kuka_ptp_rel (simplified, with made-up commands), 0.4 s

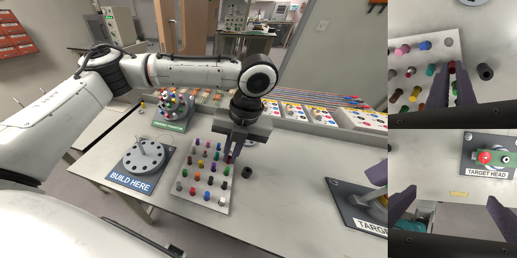R joints 128 59 -89 114 -57 111 -118, 334 -261 202, 0 0 -100, 0 -100 0, 128. L joints 99 16 -89 98 99 -92 85, 409 12 35, 0 0 -100, 5 -100 0, 12. Torso joints 309. Base. Head 21 43. Camera 147 30 383, 68 27 -68, 36 -93 0

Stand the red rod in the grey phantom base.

R: PTP_REL {A1 0.06, A2 -0.18, A3 0.02, A4 -0.07, A5 0.08, A6 0.03, A7 0.13}
L: PTP_REL {A1 4.77, A2 3.06, A3 2.41, A4 2.06, A5 5.21, A6 -3.09, A7 -0.20}
L: GRIP(7.0)
